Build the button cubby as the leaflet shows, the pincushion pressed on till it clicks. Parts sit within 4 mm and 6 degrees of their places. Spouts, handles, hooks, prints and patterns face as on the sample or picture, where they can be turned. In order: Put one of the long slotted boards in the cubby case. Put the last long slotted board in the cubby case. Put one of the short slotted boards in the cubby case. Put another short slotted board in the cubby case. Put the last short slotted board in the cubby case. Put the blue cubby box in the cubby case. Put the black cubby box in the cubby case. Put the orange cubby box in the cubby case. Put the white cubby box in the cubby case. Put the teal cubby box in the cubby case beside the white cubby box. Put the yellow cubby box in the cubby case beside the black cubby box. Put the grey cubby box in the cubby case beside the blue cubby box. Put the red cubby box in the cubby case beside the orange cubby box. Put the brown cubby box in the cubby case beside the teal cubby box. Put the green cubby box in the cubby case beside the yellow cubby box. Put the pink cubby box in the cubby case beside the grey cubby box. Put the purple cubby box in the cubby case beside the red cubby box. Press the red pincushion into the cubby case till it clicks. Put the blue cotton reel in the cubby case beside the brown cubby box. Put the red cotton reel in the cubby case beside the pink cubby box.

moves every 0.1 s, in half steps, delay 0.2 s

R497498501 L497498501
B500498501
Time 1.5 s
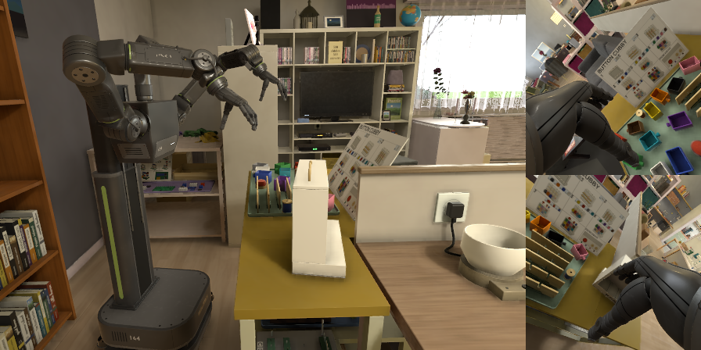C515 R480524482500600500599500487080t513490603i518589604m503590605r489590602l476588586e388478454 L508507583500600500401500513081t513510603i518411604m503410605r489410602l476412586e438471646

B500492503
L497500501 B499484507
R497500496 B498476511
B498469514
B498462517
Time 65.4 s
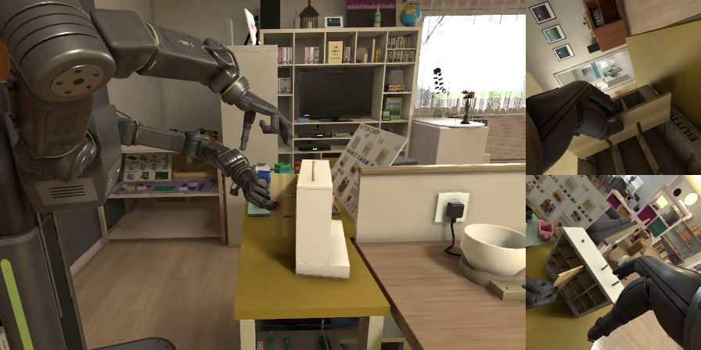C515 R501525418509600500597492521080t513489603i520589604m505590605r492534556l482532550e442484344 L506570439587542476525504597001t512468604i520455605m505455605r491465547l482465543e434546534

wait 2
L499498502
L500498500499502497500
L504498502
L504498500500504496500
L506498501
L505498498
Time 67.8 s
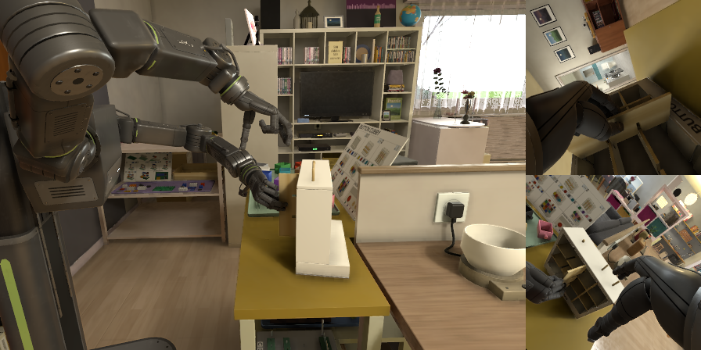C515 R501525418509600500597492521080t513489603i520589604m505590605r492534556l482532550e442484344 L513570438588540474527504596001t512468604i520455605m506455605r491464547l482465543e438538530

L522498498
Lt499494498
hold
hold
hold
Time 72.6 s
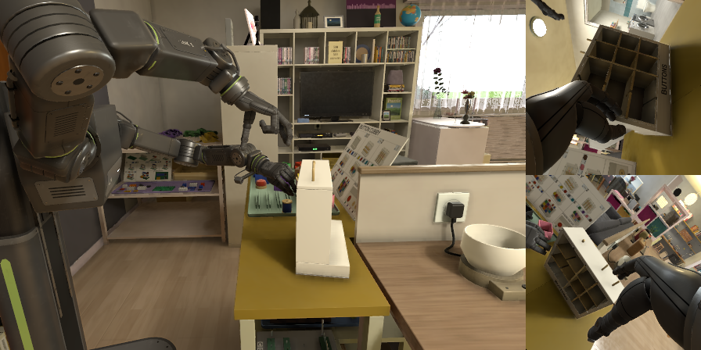C515 R501525418509600500597492521080t513489603i520589604m505590605r492534556l482532550e442484344 L520572476562578488454548575014t512474605i520448605m505448606r492466555l482467550e423556542

L531508637450444555500
L531510637450442555500
L531510637449442552500
L530510634452444551500
L528510626454448548500
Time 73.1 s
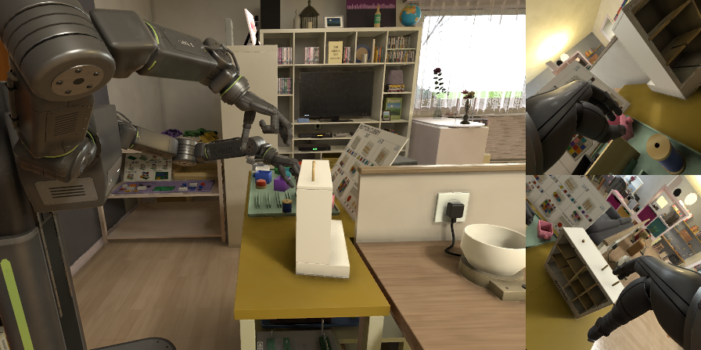C515 R501525418509600500597492521080t513489603i520589604m505590605r492534556l482532550e442484344 L526575506532591475412539527014t512474605i520448605m505448606r492466555l482467550e421555545

L520506597463458539500
L513504568476470528500
L506500535488484514500
hold
hold
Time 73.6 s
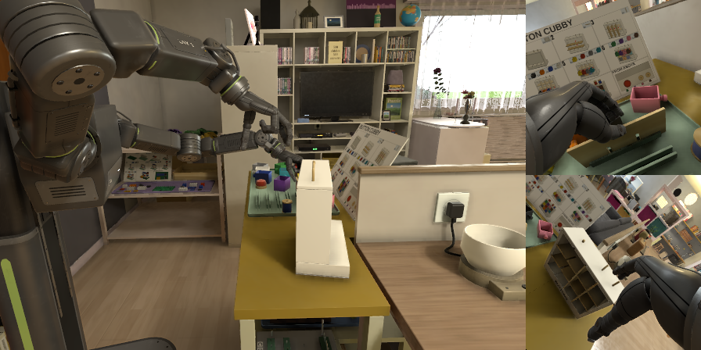C515 R501525418509600500597492521080t513489603i520589604m505590605r492534556l482532550e442484344 L530577525517589459401515493014t512474605i520448605m505448606r492466555l482467550e425550543

hold
hold
hold
L500500500
hold
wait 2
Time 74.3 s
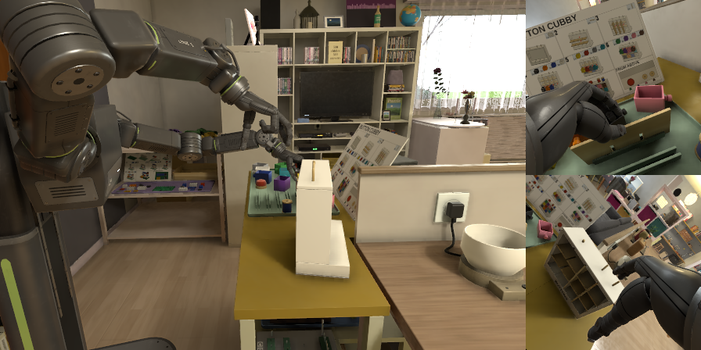C515 R501525418509600500597492521080t513489603i520589604m505590605r492534556l482532550e442484344 L531577526517589458401514491014t512474605i520448605m505448606r492466555l482467550e426549543

L498506499
L496514498
L496526498
L496534498
L496532498
L496526498t500496500i500502500m500503500
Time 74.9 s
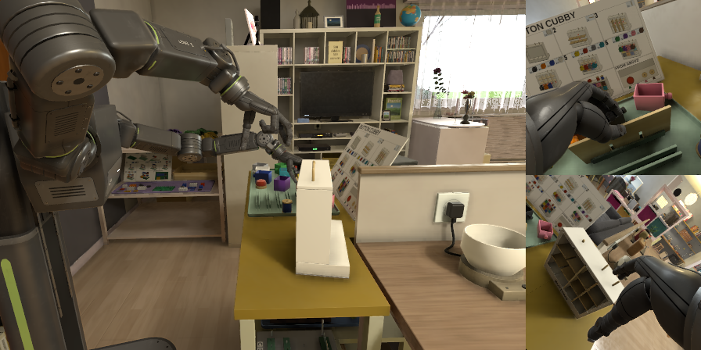C515 R501525418509600500597492521080t513489603i520589604m505590605r492534556l482532550e442484344 L531580526517589458401514491014t512474605i520448605m505448606r492466555l482467550e426550542

L496514500502500501500t500494500i500504500m500506500
Lt500494500i500504500
Lt500494499i500505500m500506499
Lt500494499i500505500m500506499
Lt500499499i500505500m500501499
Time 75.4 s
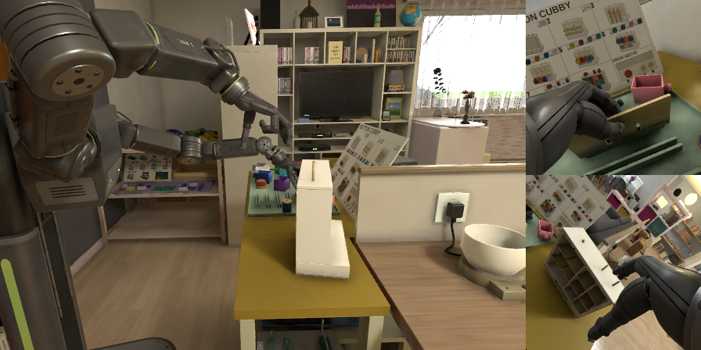C515 R501525418509600500597492521080t513489603i520589604m505590605r492534556l482532550e442484344 L531585526516590459401514491005t512469605i520451605m505452606r492466555l482467550e426553541

Lt500498499i499502500m500502499
Lt501493498i499502499m499503498
Lt501487496i499503498m499505498r500500497l500500498
Lt502485495i499504498m499506497
L498498499t501487495i499505498
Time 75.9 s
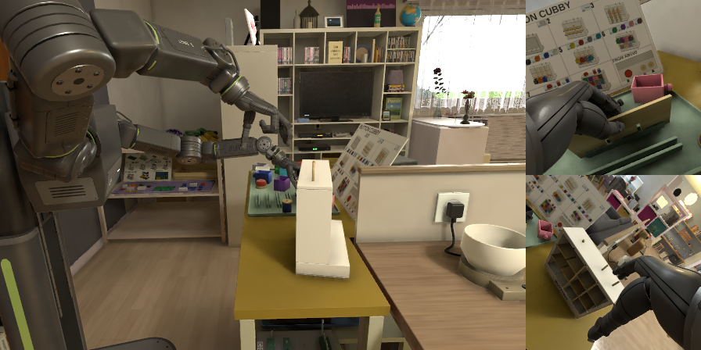C515 R501525418509600500597492521080t513489603i520589604m505590605r492534556l482532550e442484344 L531585526516590459401514491002t512469605i520454606m505454605r492466555l482467550e426553541

Li498506498m500507497r500500498l501500498
L498496499r500500498
L497486501r500500498l501500498
L498470499
L496444498501500498500r500500498l500500498
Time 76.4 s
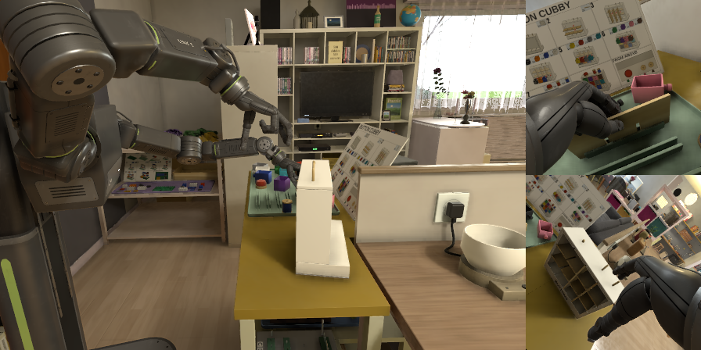C515 R501525418509600500597492521080t513489603i520589604m505590605r492534556l482532550e442484344 L531585526516590459401514491000t512467604i520454605m505454606r492466552l483467547e426552541

L494424490503504495500
L484418471512514486500e491476525
L475422446522526476500r500499498l500499499
L462436418535538464500
L456448397543548455500
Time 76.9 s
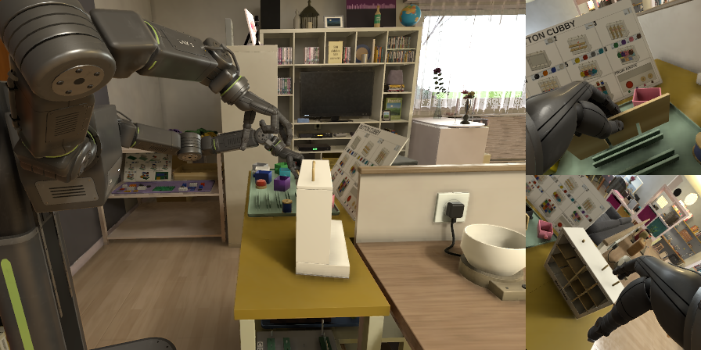C515 R501525418508600500597492521080t513489603i520589604m505590605r492534556l482532550e442484344 L530573524518590461402517494000t512467604i519454605m505454606r492466549l482467544e425549544

L449462384548556449500
L445472378552560446500
L444480377553560444500t501488496r500499499l500499499
L445490375553560444500
L445498375553562444500
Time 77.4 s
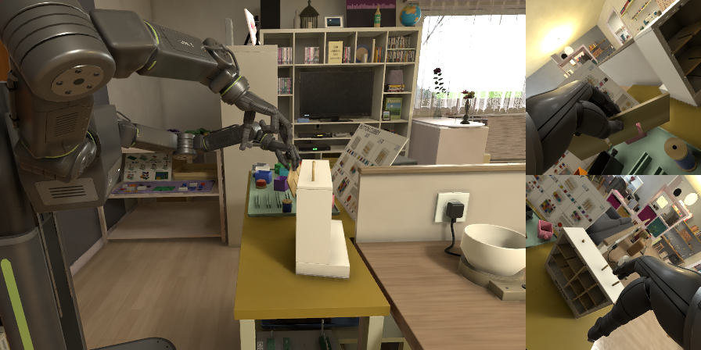C515 R501525418508600500597492521080t513489603i520589604m505590605r492534556l482532550e442484344 L522562504539590481418543537000t512467604i519454605m505454606r492465548l482466544e419551549

L445508378553562444500
L445518379553562444500e509500491
L446526380550560445500e516496488
L451532385550558445500
L459536394548556449500
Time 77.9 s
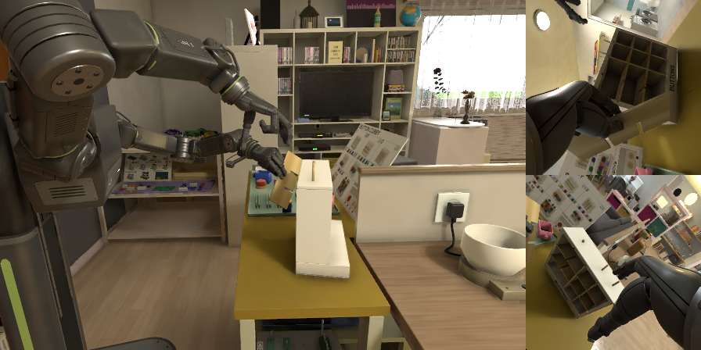C515 R501525418508600500597492521080t513489603i520589604m505590605r492534556l482532550e442484344 L510562475571570490472541587000t512467604i519454605m505454606r492465547l482465543e419553548

L479534416545552454500
L499528438537544461500
L514518465527532471500
L519510485518520480500
L514504499
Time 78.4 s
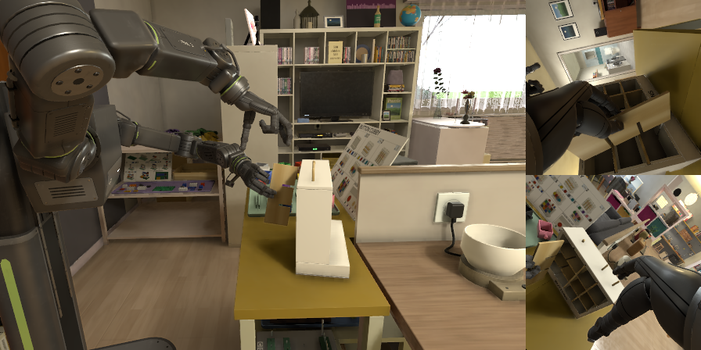C515 R501525418509600500597492521080t513489603i520589604m505590605r492534556l482532550e442484344 L505568456585548480516514598000t512467604i519454605m505454606r492465547l482465543e425548545

hold
hold
hold
L496498500
hold
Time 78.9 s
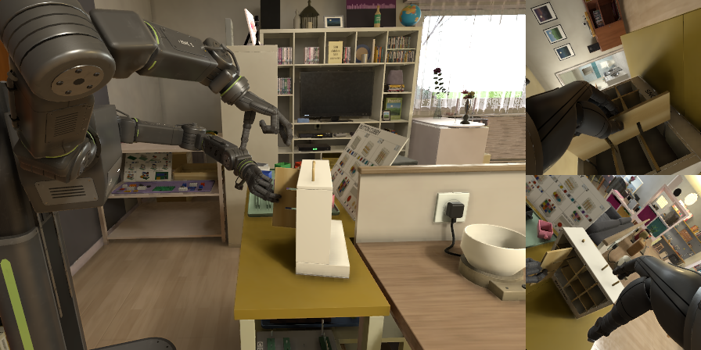C515 R501525418509600500597492521080t513489603i520589604m505590605r492534556l482532550e442484344 L508570454587542475525505597000t512467604i519454605m505454606r492465547l482465543e429540543

L496498500501500498500
L498498499500502496500
L500498500501504494500
L501498498500506491500
L503498499500506491500
L503498499
